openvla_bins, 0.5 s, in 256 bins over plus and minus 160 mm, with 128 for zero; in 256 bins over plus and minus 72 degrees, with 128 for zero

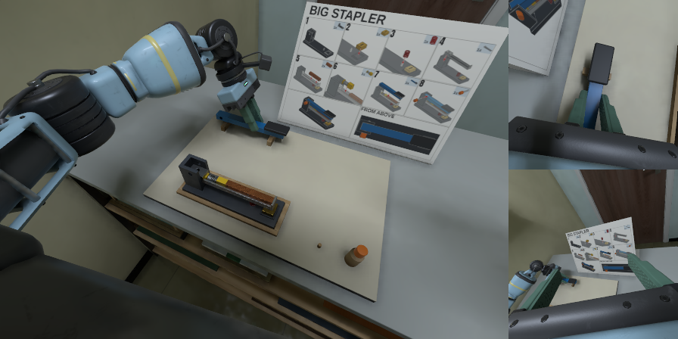R 366 -123 148, -11 -48 87, 97 15 21, 110. L 5 -123 584, 41 70 58, -42 71 -57, 21. Base. Head 16 51. Camera 1232, 0 -62 -78

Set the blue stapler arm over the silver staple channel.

128 128 128 128 128 128 255 118 156 59 128 128 128 30 128 128 128 128 128
